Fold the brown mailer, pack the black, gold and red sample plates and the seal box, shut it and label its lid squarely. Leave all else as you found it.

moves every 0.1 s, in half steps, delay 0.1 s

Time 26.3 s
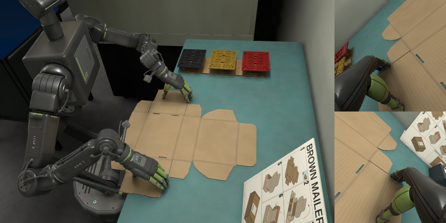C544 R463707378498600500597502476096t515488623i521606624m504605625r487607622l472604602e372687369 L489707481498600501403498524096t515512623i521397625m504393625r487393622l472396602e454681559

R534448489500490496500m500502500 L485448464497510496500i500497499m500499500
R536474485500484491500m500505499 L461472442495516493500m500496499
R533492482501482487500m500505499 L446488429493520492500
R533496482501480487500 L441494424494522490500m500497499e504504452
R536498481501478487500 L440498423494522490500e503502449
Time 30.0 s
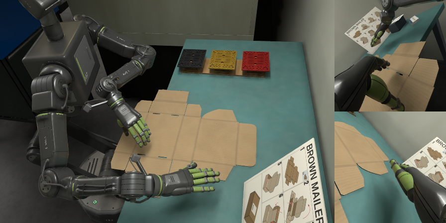C544 R496703362529595510590469530028t555604575i526640601m504654602r482644597l460621588e392685366 L448700419518596479437527572096t515512623i521394624m504393625r487393622l472396602e456671516

R500548504 L498532504e482536504
R502546505500498500500 L497530501e475548504
R509540516502492496500i500503496 L497526501e476544503
R524528531502482492500 L499516502e481530501
R534520546503472490500 L499506502e488518500
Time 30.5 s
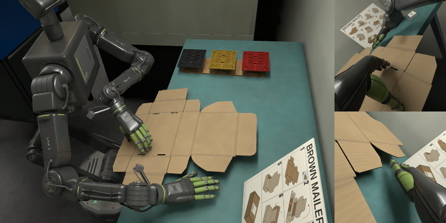C544 R497717363530595511589468532028t556604574i526640601m504654602r482644597l460621588e392690371 L448708418518596479436527572096t515512623i521394624m504393625r487393622l472396602e452681518

R538514555505468491500
R539510558505464491500
R536504559505460491500
R531504560507458492500 Lt501500500
R531502560506458494500l501500500
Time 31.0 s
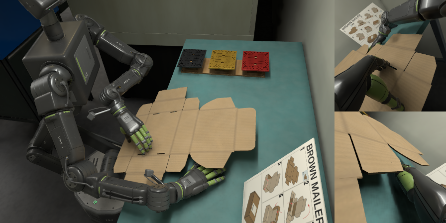C544 R508721378532591525572459556028t556604574i526640601m504654602r482644597l460621588e408692377 L448709418518596479437527572096t515512623i521394624m504393625r487393622l472396602e451683518

R522500547505466496500l501500500
R510496524502484496500 Lt501500500
Rl499500500
Rl499503496
hold
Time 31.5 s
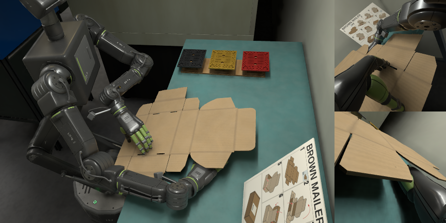C544 R513722388528589535556455570028t556604574i526640601m504654602r482645597l461620589e420689382 L449709419518596479437527572096t515512623i521394624m504393625r487393622l472396602e451683518

Ri501503496
hold
R498496504
hold
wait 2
L500470504
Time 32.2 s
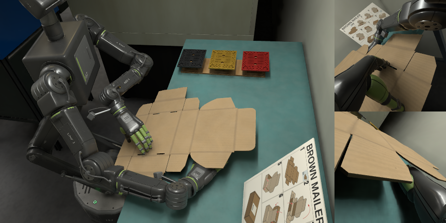C544 R512722388528589535556455569028t556604574i527640601m504654602r482645597l461621588e420690381 L448709418518596479437527572096t515513623i521394624m504393625r487393622l472396602e451683518

L503442506500504500500t500499500
L515442515504516502500e532456516
L529462530510530503500t499500500e553428545
L548480545515546506500e558414573
L560492553518558510500e546422582
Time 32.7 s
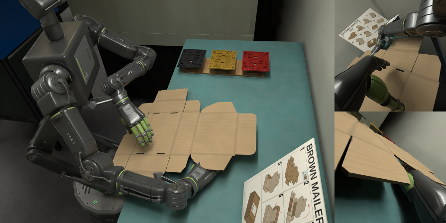C544 R512722387528589535556455569028t556604574i527640601m504654602r482645597l461621588e420690381 L452700422514597481445524580096t515512623i521394624m504393625r487393622l472396602e457673522

L563498555518562510500
Ri500503496 L561498554516560509500
L561498552514556508500
L558502548513554509500
L543514538510544508500
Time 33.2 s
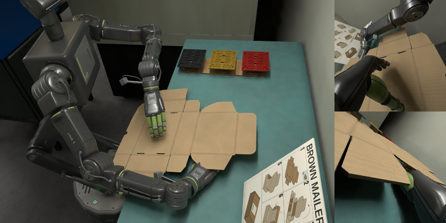C544 R513722388528589535556455569028t556604574i526640601m504654602r482645597l461621588e420690381 L468699436499600495494505600096t515512623i521394624m504393625r487393622l472396602e465657539

L525526525506530506500
L508536514505514503500
R496494503500498500500 L502542505504504502500
R497476505500484500500 L498532504
R500458509500470500500 L497518505
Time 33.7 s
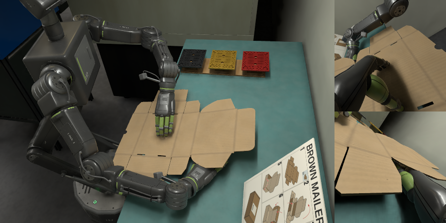C544 R512722388528589535556455570028t556604574i526640601m504654602r482645597l461621588e420690381 L474706442493600500518501598096t515512623i521394624m504393624r487393622l472396602e464661537

R501464507500478500500 Lm501501502
R498482504499492502500 Lm501502502
R496494503 L495512504
Lm500503502
R496494503500498500500
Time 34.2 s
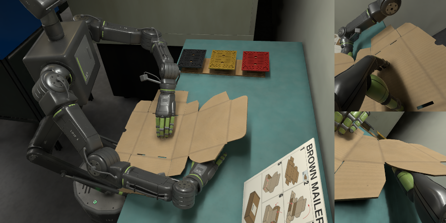C544 R512716389523589539545455577029t556604574i526640601m504654602r482645597l461621588e427684381 L475707442493600499518502598096t515512623i521394624m504393625r487393622l472396602e464662538

R489476508500492500500
R480458512498486499500t499501500
R470450513498482499500t501500500
R464454516500480500500t500501499 Lm500503501
R460460519502480501500t501500499
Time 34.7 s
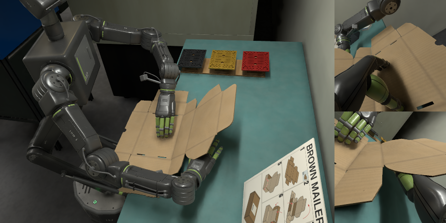C544 R508710391519589541537455581028t554604575i526641601m504654602r482645597l461621588e426683380 L474707442493600499518502598096t515512623i521394624m504393625r487393622l472396602e464662538

R455466519502482501500t502500498l500499500 L495512504505500498500
R451474519502486501500 L494512506504500493500
R446484518501490503500t505500498 L492510507502500485500t501500500m500504502
R448498519502494505500l499504495 L492510507500500475500
R451512523502496508500t505499499 L489510508498498467500
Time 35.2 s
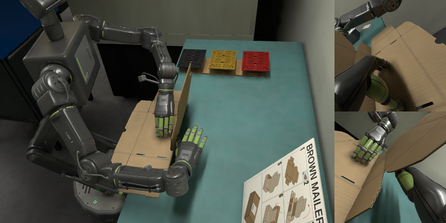C544 R496702395512589543526455585027t552605574i526641601m504654602r482645597l461618591e420685377 L474707442499600498519502598096t515512623i521394624m504393625r487393622l472396602e464661539

R457522524503498511500 L486510508494498460500t501499500m499504501
R462524523503500511500t505498500 L486510508492500457500
R468526521503500511500 L486510508491500454500
R471526519504500509500t505497501 L485510506489500453500t503497501m500502500
R475524516502498508500t506497501 L485510506488500452500t504496501m500498499
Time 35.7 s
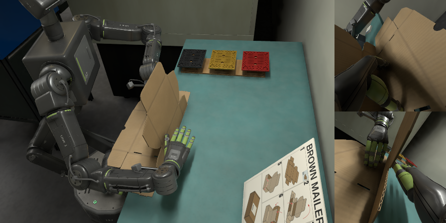C544 R485708401503589546530455584027t554605573i526641601m504654602r482645597l461621588e410691376 L473707443536593491519502598096t513514622i521394624m504396627r487393622l472396602e464660546

R479526513501498507500t505497502 L485510506488498452500t504495501m500497499
R482530515500500509500 L486510504488498452500t505495501i501502501
R483530514501500510500t502497503 L486510504487500454500t506496501i502502501
R488518509 L489508503491500470500t507496501
Rt501498503 Lt508497501i503502501
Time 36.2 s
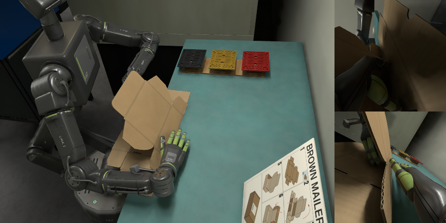C544 R480715404495587549533455583028t557604573i526641601m504654602r482645597l461621588e407694378 L471708443572567483520503598096t512510622i520393624m504394626r487393622l472396602e460673548

Rt502498502 L495504502498500499500i503503501
Lt509498501
Rt500499502
Rt501499502 Lt510497501
Rt500499502
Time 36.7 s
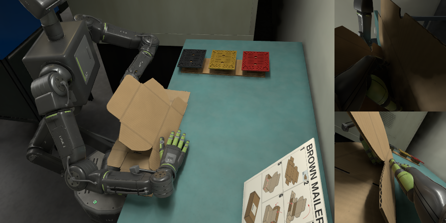C544 R479716405494587549534455583029t557603574i526641601m504654602r482645597l461621588e406694378 L471707443576563482520504598096t513510622i520393624m504394626r487393622l472396602e459675549

Lt510497501i503503501
Lt511498501i503504502
Rt501499501
hold
Lt511498501
Lt512498501i503504501
Rt501499501
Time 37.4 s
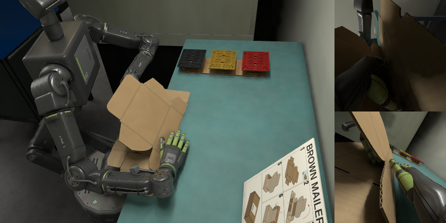C544 R479716405494587549534455583029t556604575i526641600m504654602r482645597l461621588e406694378 L471707443576562482520503598096t514510623i521394624m504394626r487393622l472396602e459675548

Lt512498500
hold
Li503505502
Lt514499500
Lt512499500i502506502l499500500
Lt511499500i502507502
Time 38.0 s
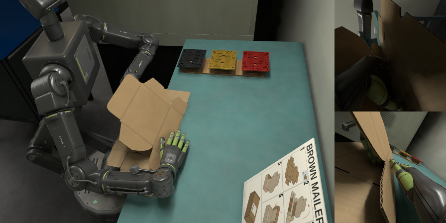C544 R479716405494587549534455583029t556604575i526641600m504654602r482645597l461621588e406694378 L471707443576562482521503598096t515510623i522394624m504394626r487393622l472396602e459674548

Lt510498500l499499500
Lt508498500i502507502
Rt501499500 Lt505497501i502508502
Lt502497501i502508502
Lt504498500i502509502l500499499
Rt500499501 Lt499497500i502510503
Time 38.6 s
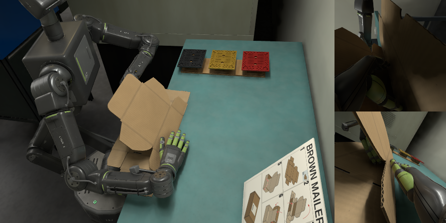C544 R479716405494587549534455583028t555604574i526641600m504654602r482645597l461621588e406694378 L471707443576563481521504598096t514511623i520396625m504394626r487393622l472397603e459675549

Rt501499501 Lt500497500
Rt499500501 Lt505498501i503510503
Rt500500501l500499500 Li503510503
Rt501499501 Li504510502
Rt500499501 L500506504
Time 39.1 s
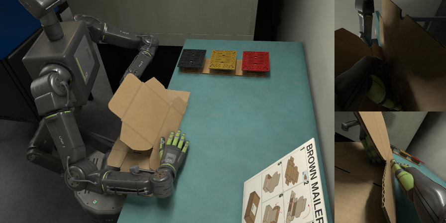C544 R479716404494587549534455583028t554604574i526641600m504654602r482645597l461620589e406694378 L471707443576563481520505598096t513509623i520399626m504394626r487393622l473399604e459675549

Rt501499501l499504495 Lt503499500i504507501
Lt504499500
Rt502499501 Li503509502
Li503510503
Rt501499501 Lt505499501i503511503
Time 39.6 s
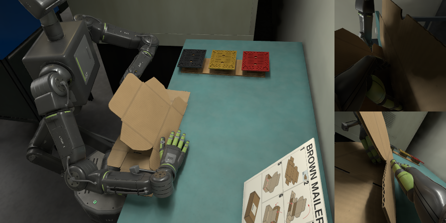C544 R479716405494587549534456583028t554604574i526641600m504654602r482645597l461620588e406694378 L471707443576563481521505598096t514510622i521399625m504394626r487393622l473399604e459675549

Lt504499501i503509502
Lt503499500i503508501
Lt505499500i503506501
Rt502499501 Lt504498500
Lt500498500
Rt501499501 Lt503499501
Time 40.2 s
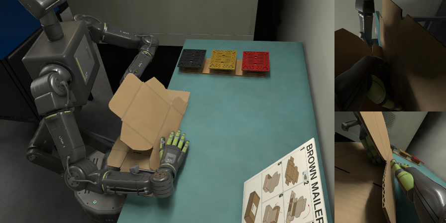C544 R479716405494587549534455583028t554604574i526641600m504654602r482645597l461621588e406694378 L471707443576563481521505598096t514509622i521400626m504394626r487393622l473398604e459675549

Rt502499501 Lt505499501i504508502
hold
Rt503499500 Lt505499500
Rt504498500 Lt503499500i503509502
Lt504499500
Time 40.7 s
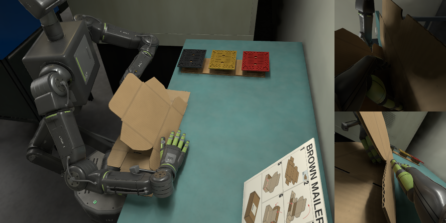C544 R479716405494587549534456583028t554605574i526641600m504654602r482645597l461621588e406694378 L471707443576563481521505598096t514510623i521400626m504394626r487393622l473398604e459675549

Rt504498500 Lt500498500
Rt502499501 Lt504499501
Rt503499501 Lt503499501i503508502
Lt505499501
Rt504498500 Lt502498500
Lt505499500
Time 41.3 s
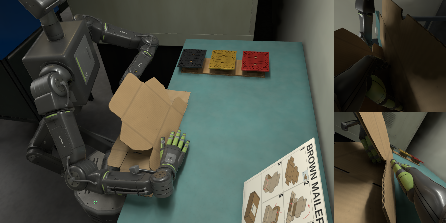C544 R479716405494587549534456583028t554605575i526641600m504654602r482645597l461621588e406694378 L471707443576563481520505598096t514510623i521400626m504394626r487393622l472398603e459675549

Rt505498500 Lt504499500i503507501
Lt502498500
Rt505498500 Lt505499500i503506501
Rt504498500 Li503507502
Lt504499501
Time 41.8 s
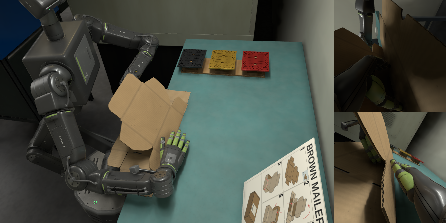C544 R479716405494587549534456583028t555604574i526641600m504654602r482645597l461621588e406694378 L471707443575563481521505598096t514509622i521400625m504394626r487393622l472398603e459675549

Rt504498500 Lt502499501i503508502
Rt505498500 Lt503499500
Lt505499500
Rt504498501 Lt500498500
Rt503499501 Lt505499500i503507501
Rt501499501 Lt504499500
Rt499500501
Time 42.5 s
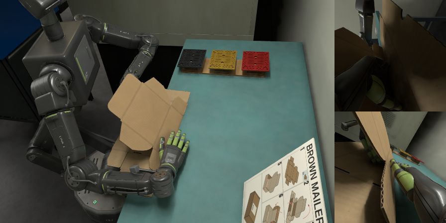C544 R479716405494587549534456583029t556604574i526641600m504654602r482645597l461621588e406694378 L471707443575563481521505598096t514509622i521400626m504394626r487393622l472397603e459675549

Rt496501501 Li503510503
Rt495501501l500499500
Rt496501501 Li503508502
Lt505499501i503507501
Rt499500501l499504495 Lt504499501i503504501
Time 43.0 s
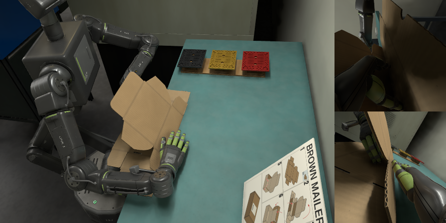C544 R479716404494587549534456583027t550606574i526641600m504654602r482645597l461619590e406694378 L471707443576563481521505598096t514509622i521402627m504394626r487393622l472397603e459675549

Rt501499501i500502497 Li503501500
Rt502499500 Li504499500
Rt503498500 Lt502499500i504497499
Rt505498500 Lt500498500i504496499
Rt504499500 Lt503499500i504495498
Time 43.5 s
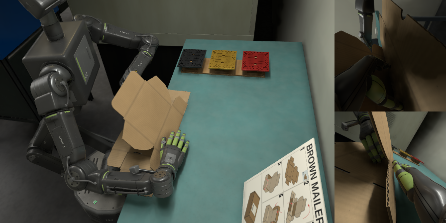C544 R479716405494587549534456583027t549606574i526641600m504654602r482645597l461620588e406694378 L471707443576563481520505598096t514509623i521402627m504394626r487393622l472397603e459675549

Rt503499501 Lt503499500i504494498
Lt505500500i504493498
Rt502499501 Lt503500500i504492497
Rt501499500 Lt505500500i504492497
Lt503500500i504493497
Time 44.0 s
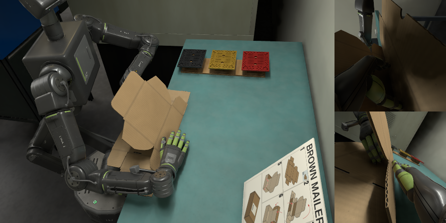C544 R479716405494587549534456583027t549605575i526641600m504654602r482645597l461621588e406694378 L471707443576563482520505598096t514508623i521398626m504394626r487393622l472397603e459675549

Rt501500500 Lt505501500i504492497
Rt502500500 Lt503501500i504491497
Rt503499500 Lt501500500
Rt502499500 Lt505501500i504493497
R501488494498502495500t502499501 L499504502501500510500
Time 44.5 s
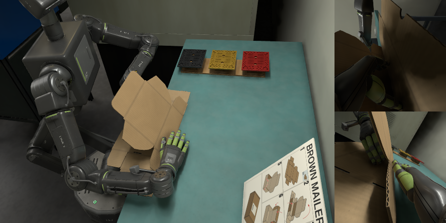C544 R479716405494587549534456583027t549606574i526641600m504654602r482645597l461621588e406694378 L471707443576563482520504598096t513508623i522392623m504394626r487393622l472397603e459675549

R505466478496508486500 L504502500508500532500i503498499e519458495
R512452461495512481500t501500501 L509502500512502545500i503498499
R521458450492510482500t501500500 L512502500511502550500
R528470445493506484500t502500500 L512502500512500552500t500499500i503498500
R533478440494502485500t502499500 L513504501511498550500t500499500
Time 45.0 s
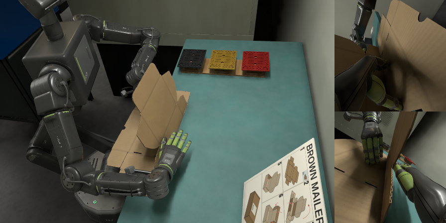C544 R482708397507589545534455583027t549606575i526641600m504654602r482645597l461621588e405691375 L472707443555582487520503598096t514510622i522393624m504394626r487393622l472397603e463664547

R525488438491500491500 L511504501510500544500t504499501i502499500
R503500436485502498500t504499500 L511504501509500537500t500499501i501501501
R484510438479504505500 L509504500508500532500t504499501i500502501
R470514438475506509500t502500500 L506506501505500528500t499498500i499502501
R465516439472506510500t502499500 L505508503504500525500i498502501
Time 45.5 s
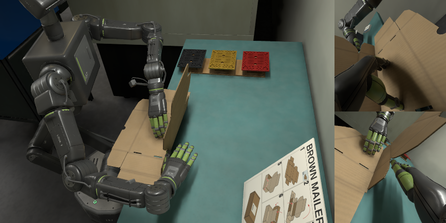C544 R486707379513593535534463586028t553605575i526641600m504654602r482645597l461621588e409684371 L473707442520598495519501598096t516509623i524392623m504394625r487393622l472397603e465657543

R464516441472506510500 L504508502505500523500t502499500m500499500
R459510454476506510500t500500499 L504508500507498520500t499498500i498501500
R451496477485506506500t502500499e447484475 L502508501507498513500t502499500
R445484497494506503500t503499499 L501510503503500506500t498498500
R440476513497508501500l500499500 L498510504504500502500t501499500
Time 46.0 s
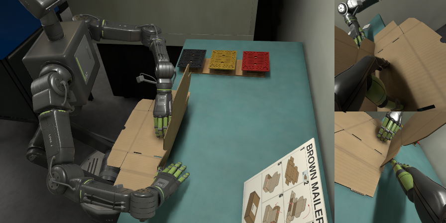C544 R475710365506599514542485590027t553605574i526641600m504654602r482645597l461621588e399679364 L474707442501600498518501598096t517509622i521394624m505394625r487393622l472397603e465658540

R442472527500508500500 Lt497499500m499499501
R447472539500508500500t500500501 Lt501499500
R455472548502508501500l499504495 Lt498499500
R467476555502508501500i503504495 Lt503499501m499499501
R481484563503508499500i504504494 Lt502500501
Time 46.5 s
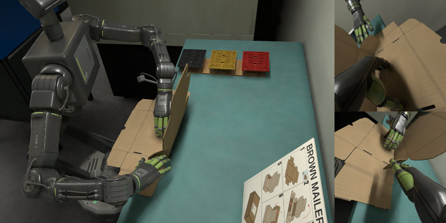C544 R461704372507599511549487586028t557604574i524640601m504654602r482645597l461619590e381680363 L474707442500600498519502598096t516509622i521394624m505394625r487393622l472397603e465659540

R495492568501510498500 Lt498499501
R508500568500514500500i500503496m503502497 L498510504t502499500
R521508562500516500500i499501499m502502497 Lm499498501
R522510547500514500500m502502498 Lt501500500
R513506523m501500500 Lt497499500
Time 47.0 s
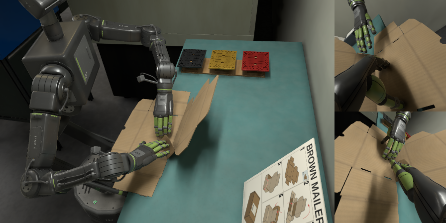C544 R461703389508599511559486580029t556604575i527642600m504653602r482645597l461620589e376685367 L474707442500600498519502598096t517508623i521394624m504394625r487393622l472397603e465659540

R503500506i500501498m500500501r500499501 Lt501500500
Rm499499501r500499502 Lm498498500
Rr500501500
Ri500501499m499500499 Lt501500500
Ri500501499m499500500r500500499 Lt499500500
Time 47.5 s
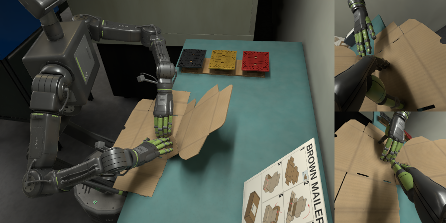C544 R462704392509599511561486578028t556604575i526641601m505653602r482645598l461620588e377686367 L474707442500600498519502598096t517509623i521394624m504394626r487393622l472397603e465659540

R500500500 Lt497499500
Ri500502497m499499501 Lt502500500
R502500501i500501498m499499501 Lt502500500
Lt498500500
Ri500503496 Lt501500500
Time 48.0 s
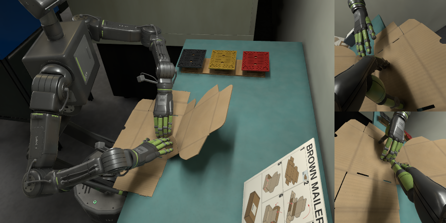C544 R463704392509599511561486578028t556604575i526641600m505653602r482644597l461621588e377686367 L474707442500600498519502598096t517509623i521394624m504394625r487393622l472397603e465659540

Lm499497500
hold
Rm499500501 Lt501500500
Lt499500500
Lt497500500
Rm499497503 Lt501501500
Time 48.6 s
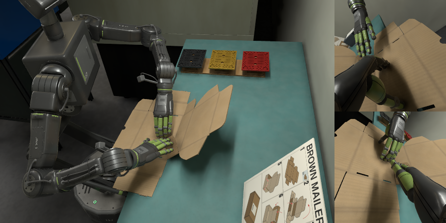C544 R463704392509599511561486578029t556604575i526641600m504654602r482644597l461621588e377686367 L474707442500600498519502598096t517509623i521394624m504394625r487393622l472397603e465659540

Rm499497503
Lt500501500
Rm500501498
Lt497500499
Rm500503497 Lt501501499
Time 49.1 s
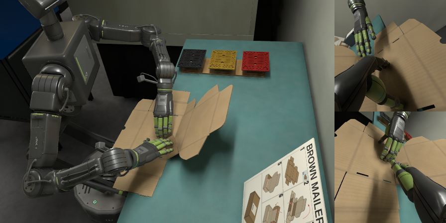C544 R463704392509599511561486578027t556604575i526641600m504651604r482644597l461621588e377686367 L474707442500600498519502598096t517509623i521394624m504394625r487393622l472397603e465659540

Lt500501500
Rm500502498 Lt500500501
Rm500502497 Lt500499501m498497500
Lt497498500
Rm500501498 Lt502499500
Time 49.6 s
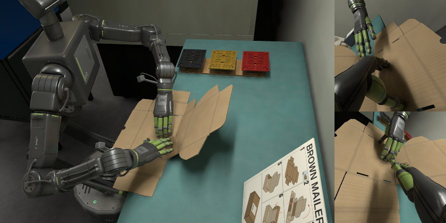C544 R463704392509599511561486578029t556604575i526641600m504655600r482645597l460621588e377686367 L474707442500600498519502598096t517509623i521394624m504394625r487393622l472397603e465659540

Rm500498502r500499501 Lt501499500
Rr500499502 Lt498499500
Lt502499500
Rm500499502r500500501 Lt501499500m499498500
Rr500501499
Lt499499500
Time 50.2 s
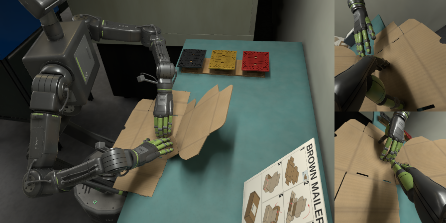C544 R463704392509599511561486578029t556604575i526641600m504654601r482644599l460621588e377686367 L474707442500600498519502598096t517509622i521394624m504393625r487393622l472397603e465659540

Rm500500499r500501498 Lt502499500
Rm500501498r500500499 Lt501499500
Rm500500499
Rm500499501
Lt499499501
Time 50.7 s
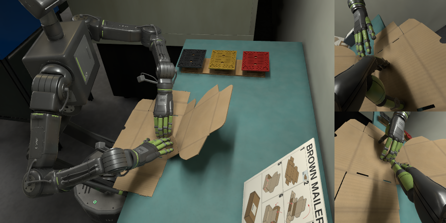C544 R463704392509599511561486578029t556604575i526641600m504653601r482645597l460621588e377686367 L474707442500600498519502598096t517509622i521394624m504393625r487393622l472397603e465659540

Lt497499500
Rm500498502l500499500 Lt502499501
Lt502499500
Rm500499502 Lt501499501m499499501
Rm500500501l499504495 Lt500499500
Lt499499500
Lt497499500
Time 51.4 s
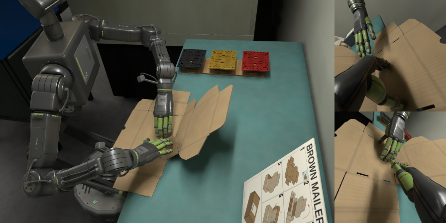C544 R463704392509599511561486578028t556604575i526641600m504652603r482645597l461619590e377686367 L474707442500600498519502598096t518509623i521394624m504393625r487393622l472397603e465659540

Rm500500499 Lt501500500
Rm500501499
Lm500499500
Lt500499500
Rm500501499 Lt501499500
Rm500501498
Rm500501498 Lt497499500m499499501
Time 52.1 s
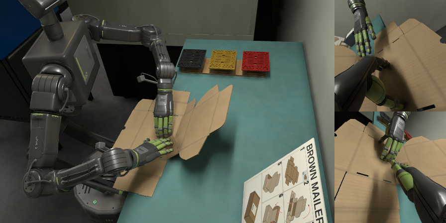C544 R463704392508599511561486578029t556604575i526641600m505654602r482645597l461620588e377686367 L474707442500600498519502598096t518509622i521394624m504393625r487393622l472397603e465659540

hold
Rm500499501 Lt502500501
Rr500501500 Lt503500501
Rr500500501 Lt501499500
Rr500500501 Lt497499500
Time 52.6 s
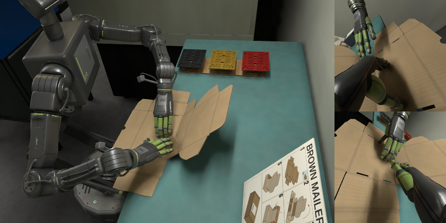C544 R463704392509599511561486578029t556604575i526641600m505654601r482646597l460620588e377686367 L474707442500600498519502598096t517509623i521394624m504394625r487393622l472397603e465659540

Lt501500500
hold
Rm499499501
Lt500499500
Lt498499500
Rm499499501 Lt502500500
Rm500499502 Lt502500500
Lt498499500
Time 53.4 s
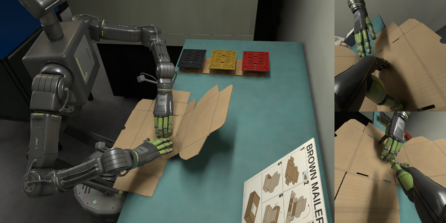C544 R463704392509599511561486578028t556604575i526641600m504653602r482645598l460621588e377686367 L474707442500600498519502598096t516509623i521394624m504393625r487393622l472397603e465659540

Rm500500501 Lt502500500
R491498491 Lt502500500
R468492459m500501499
R443488441503500499500 Lt500499500
R429494463506496497500m500502497 L499510502
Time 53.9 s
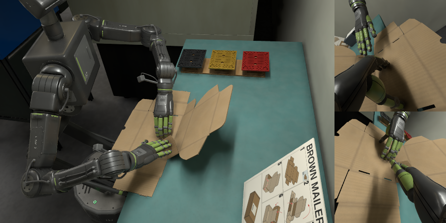C544 R460704388509599511561486578029t556604575i526641600m504653603r482645598l460621588e374686368 L474707442500600498519502598096t517509622i521394624m504393625r487393622l472397603e465659540

R423506499509494496500 L501510503504498500500t497499500
R417516534513492493500 L503510504504496500500t502500500m498499500
R414520556515490490500m500501498 L504510502t501500500
R415522563516490491500 L505510503504496500500t502500500
R415524563516490491500m500501498 L505510503504494500500
